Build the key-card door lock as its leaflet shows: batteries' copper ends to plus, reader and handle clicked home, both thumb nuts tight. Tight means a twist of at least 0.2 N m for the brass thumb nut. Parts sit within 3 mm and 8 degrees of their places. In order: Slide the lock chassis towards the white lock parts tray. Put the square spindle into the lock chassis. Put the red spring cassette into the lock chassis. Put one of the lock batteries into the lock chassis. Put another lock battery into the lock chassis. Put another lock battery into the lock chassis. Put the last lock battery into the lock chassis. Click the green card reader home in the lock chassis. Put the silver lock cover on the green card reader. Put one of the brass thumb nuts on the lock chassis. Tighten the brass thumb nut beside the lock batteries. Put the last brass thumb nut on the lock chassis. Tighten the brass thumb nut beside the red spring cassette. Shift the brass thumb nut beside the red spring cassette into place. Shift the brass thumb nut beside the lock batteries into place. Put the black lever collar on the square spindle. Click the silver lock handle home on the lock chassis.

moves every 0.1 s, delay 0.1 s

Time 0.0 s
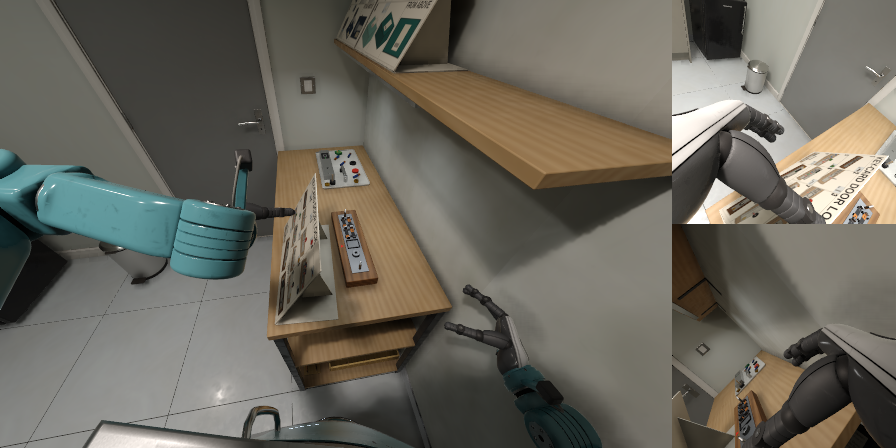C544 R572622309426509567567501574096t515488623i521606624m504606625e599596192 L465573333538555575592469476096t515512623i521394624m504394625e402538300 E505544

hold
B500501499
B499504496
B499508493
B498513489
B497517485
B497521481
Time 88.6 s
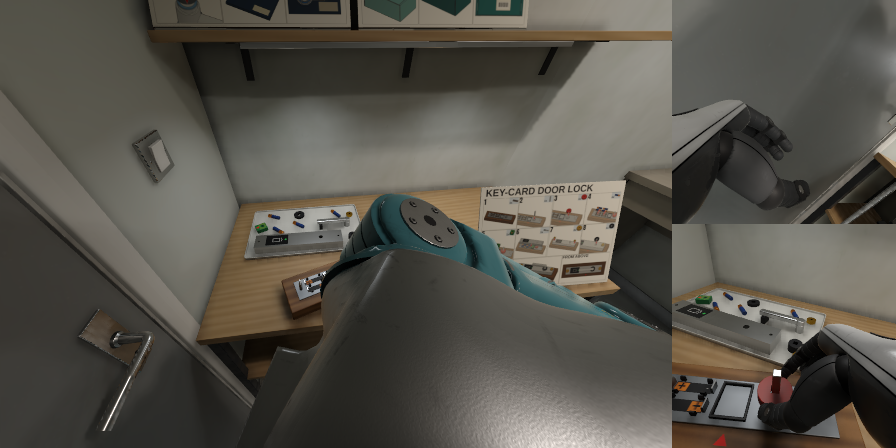C540 R526624359443582491484500599022t516521624i515571625m506545565e584571275 L472650167489518598599500511038t515480624i521426625m504426625e538595155 E424540

R500505500
R500504500
hold
R500501500
hold
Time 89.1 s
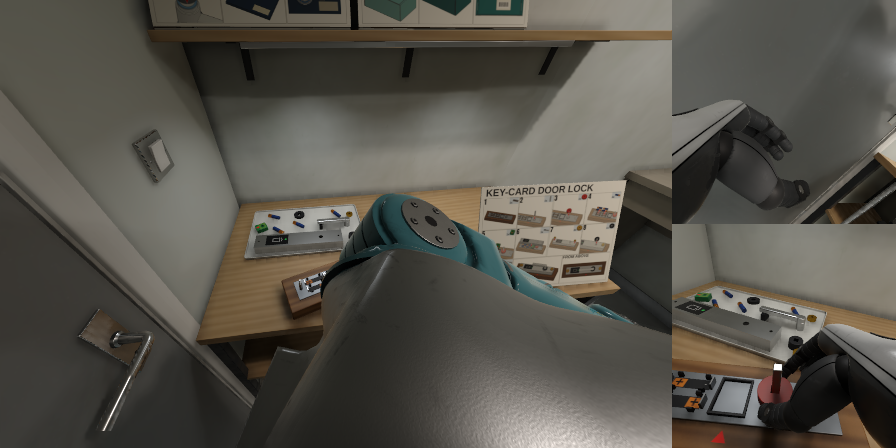C540 R526626359443582491484500599023t516520625i515572626m506545565e584572275 L472650167489517598599500511038t515480624i521426625m504426625e538595155 E424540

hold
R500501500t500504500i500496500
Rt499500500i499500500
Rt500499500i500501500
R500499500t500498500i500502500
R503493501t500498500i501502500
R506486501500500501500t500497500i500503500
R509481502500500503500t500496500i500506500m500499503
R511479504499500506500m500499506
R510482506498500511500t499498500m500500506
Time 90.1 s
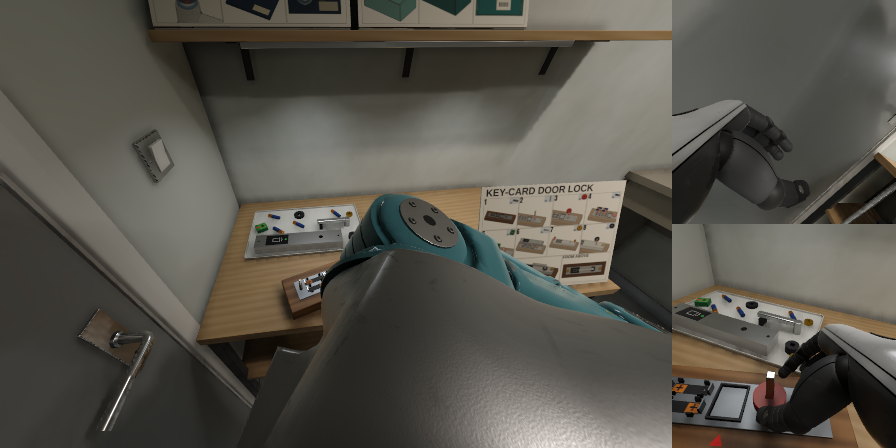C540 R529620360441580491484500599029t516516625i515577626m506544566e585569274 L472650167489517598599500511038t515480624i521426625m504426625e538595155 E424540

R509485507498500515500m500500506
R508488507498500516500
R507489506497500515500
R505491505498500513500m500500501
R504494504499500510500e493514503
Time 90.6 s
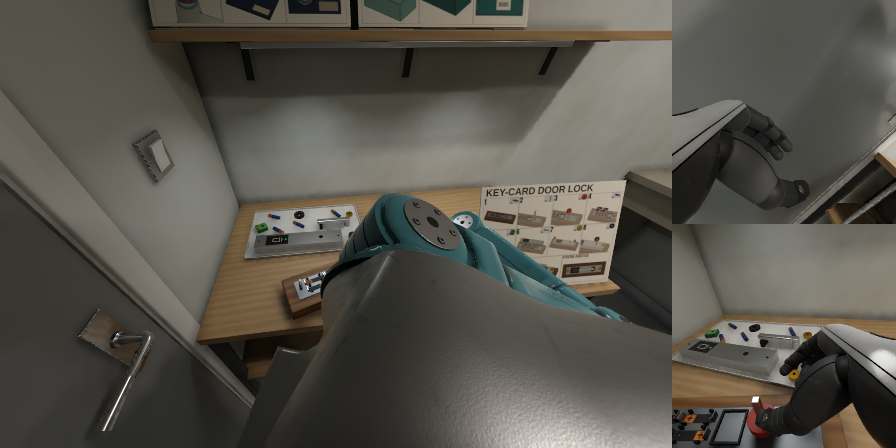C540 R532611363422561487484500599031t515515625i515579626m506544573e583575275 L472650167489518598599500511038t515480624i521426625m504426625e538595155 E424540

R502497502m500500501e495509502
hold
hold
R500500500
hold
Re496507500
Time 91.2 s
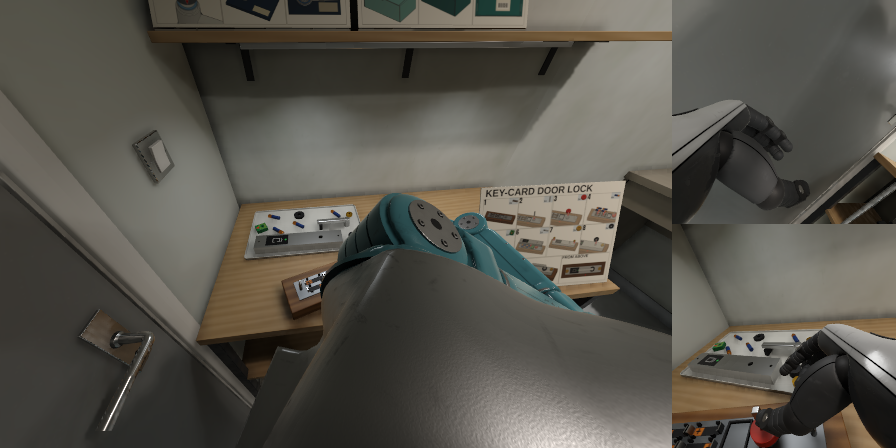C540 R533611364419557487484500599032t515515625i515579626m506544574e581577276 L472651167489517598599500511038t515480624i521426625m504426625e538595155 E424540

Re487521499
Re479531499
Re476533501
Re474532504
Re472531507
